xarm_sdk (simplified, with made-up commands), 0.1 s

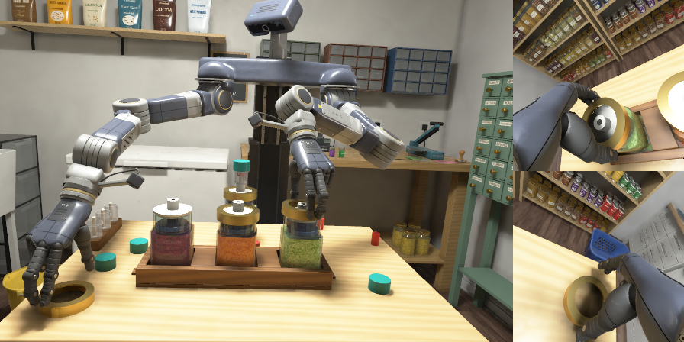R 700 -419 865, 0 0 -100, 97 -26 0, 96, tips 15 -12 123, 24 106 124, 6 107 125, -10 40 66, -21 39 59. L 581 14 980, 0 1 -100, -97 -26 0, 81, tips 15 1 125, 24 -96 126, 6 -96 125, -10 -43 56, -22 -42 51. Base. Camera 1277 -132 1187, -98 6 -19, 5 100 5
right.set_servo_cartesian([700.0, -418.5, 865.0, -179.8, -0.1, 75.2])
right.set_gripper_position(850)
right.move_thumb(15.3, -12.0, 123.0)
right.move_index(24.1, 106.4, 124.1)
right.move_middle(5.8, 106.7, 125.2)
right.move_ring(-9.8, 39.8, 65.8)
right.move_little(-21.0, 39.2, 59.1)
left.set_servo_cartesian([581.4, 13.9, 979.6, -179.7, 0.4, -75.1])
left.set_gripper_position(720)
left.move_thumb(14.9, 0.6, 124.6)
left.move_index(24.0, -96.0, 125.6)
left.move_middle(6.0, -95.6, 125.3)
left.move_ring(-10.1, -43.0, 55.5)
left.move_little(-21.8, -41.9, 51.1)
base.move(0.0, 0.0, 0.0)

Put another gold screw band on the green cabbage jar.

right.set_servo_cartesian([700.0, -418.4, 865.1, -179.8, 0.0, 75.2])
right.move_thumb(15.3, -12.1, 123.4)
right.move_index(24.1, 106.4, 124.2)
right.move_middle(5.7, 106.9, 125.1)
right.move_ring(-9.9, 39.8, 66.0)
right.move_little(-21.4, 38.8, 58.7)
left.set_servo_cartesian([581.4, 14.8, 971.9, -179.7, 0.3, -75.0])
left.set_gripper_position(588)
left.move_thumb(16.1, -32.9, 122.8)
left.move_index(23.0, -78.2, 126.5)
left.move_middle(6.0, -77.7, 124.1)
left.move_ring(-10.2, -43.3, 55.3)
left.move_little(-21.4, -41.8, 51.2)
base.move(-0.1, 0.0, 0.0)
